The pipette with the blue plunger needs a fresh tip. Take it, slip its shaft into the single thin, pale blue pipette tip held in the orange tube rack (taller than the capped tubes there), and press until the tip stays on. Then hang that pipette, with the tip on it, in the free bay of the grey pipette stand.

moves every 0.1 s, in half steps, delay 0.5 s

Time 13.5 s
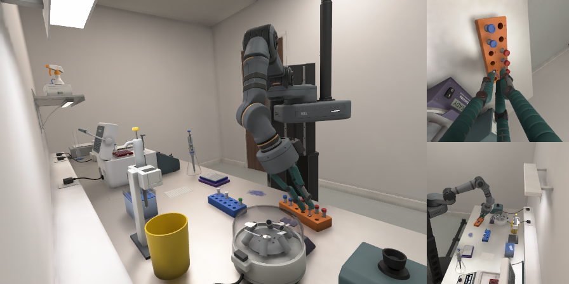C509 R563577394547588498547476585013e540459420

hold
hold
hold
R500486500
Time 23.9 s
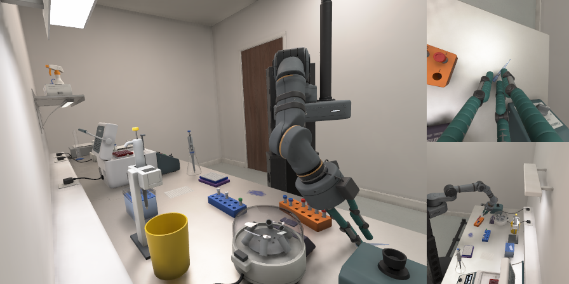C509 R584588367554584499584446498022e557480403

R500504500500498500500
R500506500
R500508500
hold
R500508500498500499478
hold
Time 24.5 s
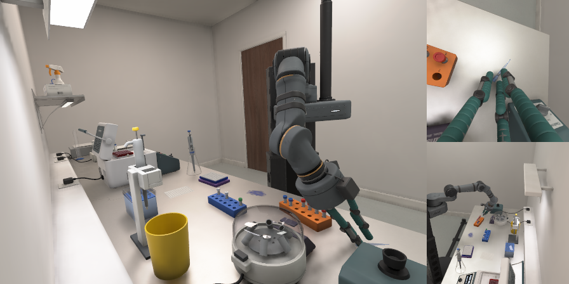C509 R584588367554584499584446498022e557480403

R500508500500500500500
hold
R502504497
hold
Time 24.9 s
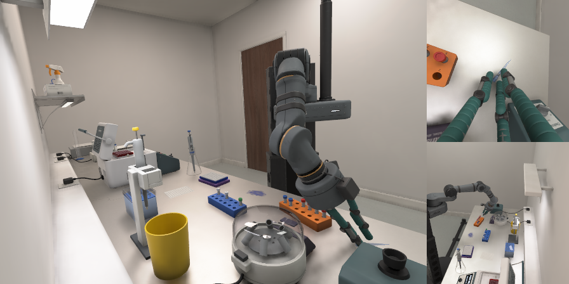C509 R584588367554584500584446499022e557480403

hold
hold
hold
hold
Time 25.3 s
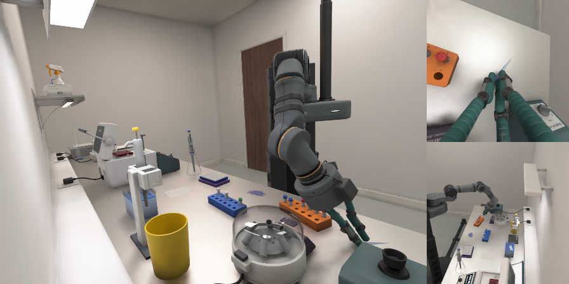C509 R584588368555584499584445499011e556481403

hold
hold
hold
hold
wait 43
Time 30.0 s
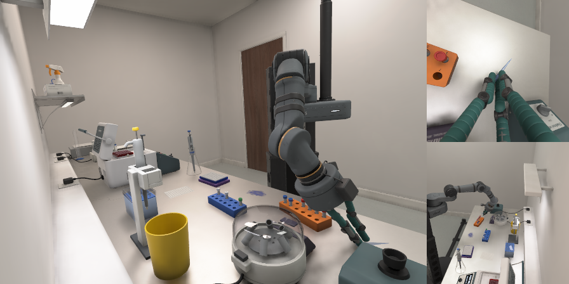C509 R584588367555584499584445499010e557481403

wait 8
R501488498
R501470498
R499450502
R499438504501500503500
R496438507503502507500
R493446510504502512500
R491458513505504518500
R491468518506504523500
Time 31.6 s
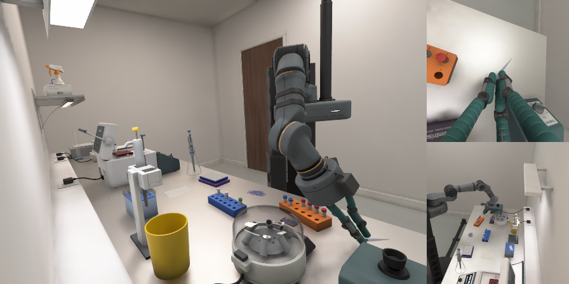C509 R584584367555584499584445499010e557478403

R489478521509506527500
R485484523508508532500
R482488524509508534500
R482488524509506534500
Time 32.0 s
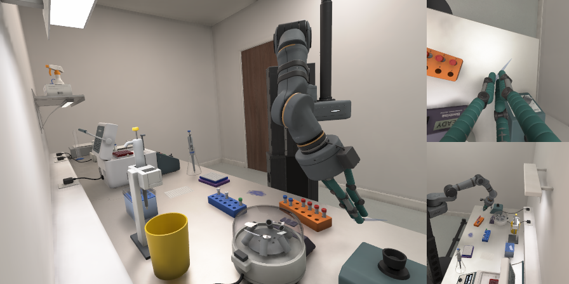C509 R583572368550587499587450497010e559463405

R482488524508508536500
R484488525508508536500
R484486525508508536500
R481486526508508536500
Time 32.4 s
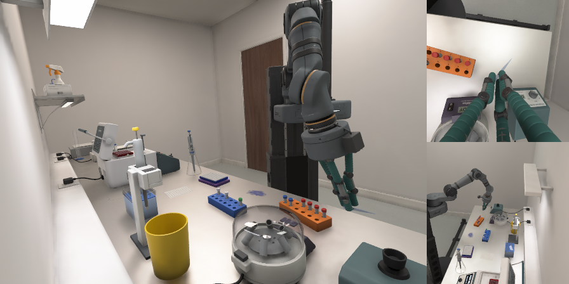C509 R579567374529596501595472490010e566450407

R481486526509508537500
R481488526509508537500
R481486526508508536500
R482486524508508536500
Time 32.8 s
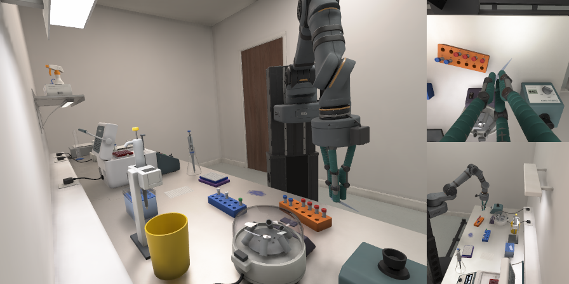C509 R576564379504600505599497484010e577442408

R481486526508510536500
R481484526508510536500
R481484526508508536500
R484488525508508536500
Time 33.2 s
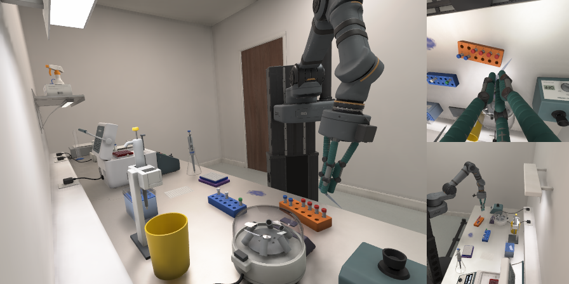C509 R572561384481598510596521479010e588439408

R487500520506506530500
R489514514505504522500
R495526508502502511500
R498530503
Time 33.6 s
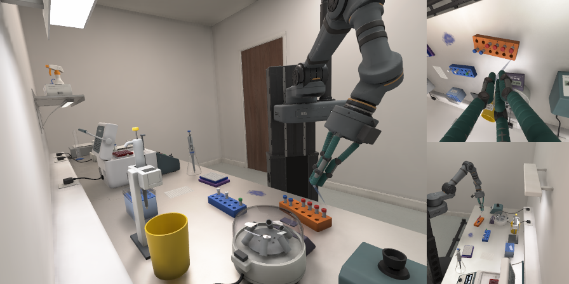C509 R567557390455588518584548474010e598440406

R499520502500500500500
hold
R500500500500500500500
R500500500
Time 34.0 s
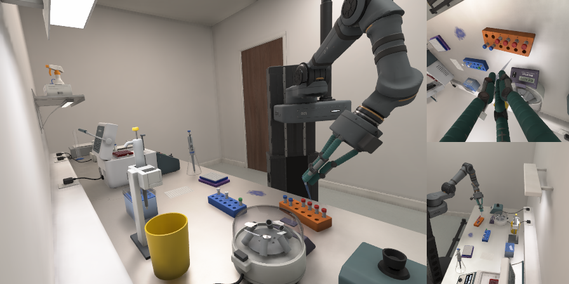C509 R565558394440577523572564473010e605446402

hold
hold
hold
hold
hold
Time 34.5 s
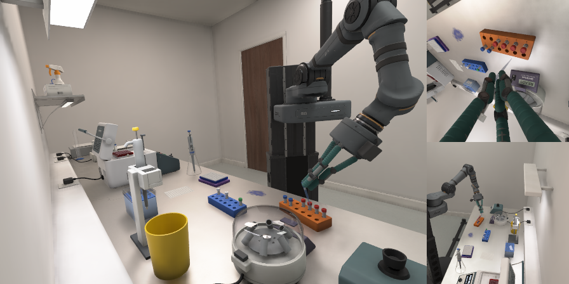C509 R564561394439576523571565473010e606450400

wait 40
R500510500502500501500
R500520500
R501526498501502503500
R501528498
R500526500500500500500
R500524500
R501522498
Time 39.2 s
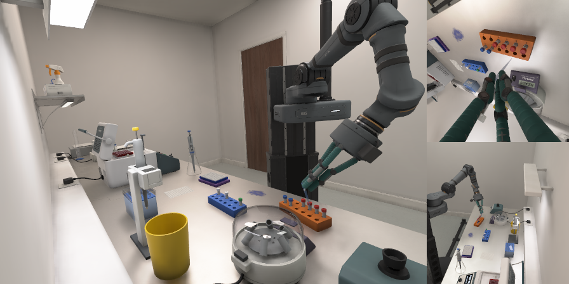C509 R564562394439576524571565473010e606452400

R503520499
R503516499
R501512498500500500510
hold
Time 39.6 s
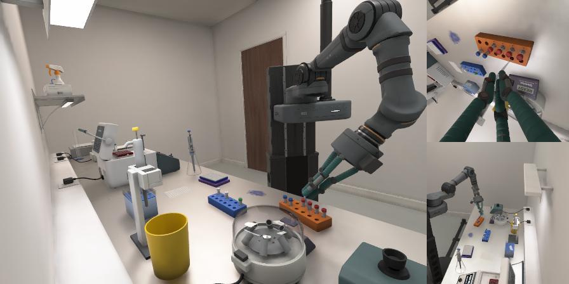C509 R565569394438575525570566473010e607457397

hold
hold
hold
hold
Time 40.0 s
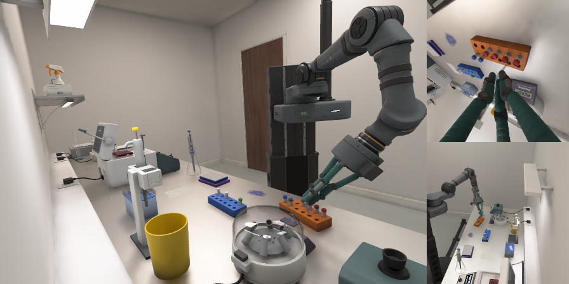C509 R565573394439575524570566473010e607461396

hold
hold
hold
hold
